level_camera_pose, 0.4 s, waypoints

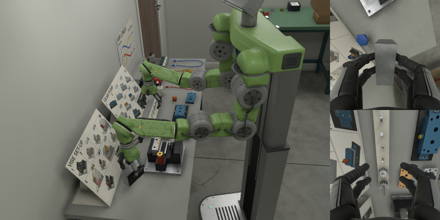R -161 1065 1517, 1 100 0, 99 -1 -16, 69, tips 19 -43 147, 18 43 147, -18 43 147, -18 -43 146. L -221 1009 942, 0 100 0, 78 0 -63, 33, tips 19 25 146, 18 -24 146, -18 -24 146, -18 25 146. Base. Camera 1196, -4 59 81, 100 7 0
R460766629501600500599499484069t500500500i500500500m500500500r500500500 L445752485500600500578500437033t500500500i500500500m500500500r500500500 B500500500

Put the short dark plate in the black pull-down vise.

R460766630500600500599499484069 L461749517499600499591500458019t500467484i500544474m500545474r500455474
